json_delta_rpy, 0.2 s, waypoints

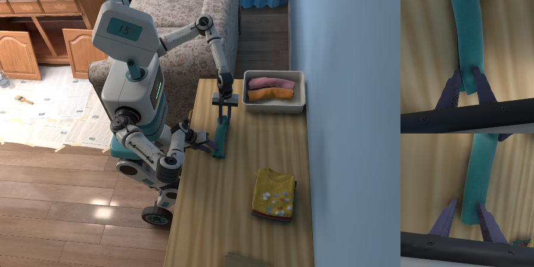R 386 -107 30, 48 22 -85, 87 0 50, 46. L 431 66 35, -5 -22 -97, -100 0 6, 29. Base. Camera 630 -1085 1493, -17 58 -79, 98 14 -11

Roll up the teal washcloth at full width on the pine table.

{"right": {"position": {"x": 0.0, "y": 0.0, "z": -0.2}}, "left": {"position": {"x": 0.1, "y": -0.4, "z": 15.0}, "rotation": {"roll": -0.3, "pitch": -3.8, "yaw": 0.0}}, "base": {"forward": 0.2, "left": 0.0, "turn_left": 0.0}}
